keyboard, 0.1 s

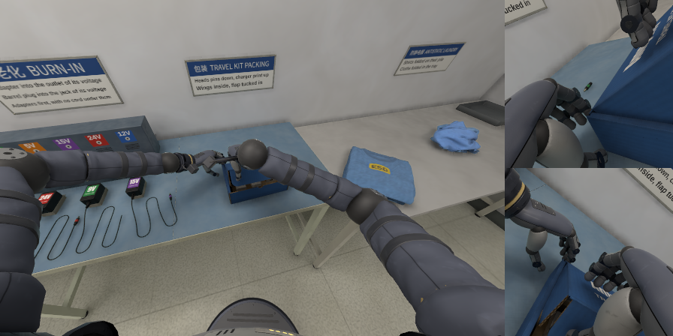R -62 439 425, -10 99 14, -29 -16 94, 64, tips 14 5 124, 21 84 125, 4 84 125, -12 84 121, -28 87 110. L -141 531 512, 43 89 13, -47 35 -81, 40, tips 15 -19 124, 21 -74 125, 4 -74 125, -12 -75 122, -28 -77 109. Head 1 46. Camera 588, 0 72 70, 100 0 0

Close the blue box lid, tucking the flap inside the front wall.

R> f6 w1 i2 j1 x14
